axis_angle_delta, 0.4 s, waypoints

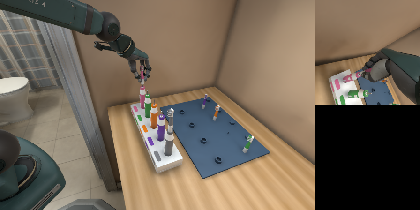R 521 -132 186, 2 -11 -99, 99 -17 3, 4, tips 14 38 124, 21 56 125, 4 57 125. Base. Camera 53 -459 485, 70 38 -61, 49 -87 2

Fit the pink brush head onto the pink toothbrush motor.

position: 0.0 0.0 -1.1; rotation: -0.36 0.83 -0.42 0.2; gripper: 0.0; thumb: 0.2 1.1 -0.4; index: 0.0 -0.8 -0.3; middle: 0.0 -0.4 -0.2
base: 0.0 0.0 0.0
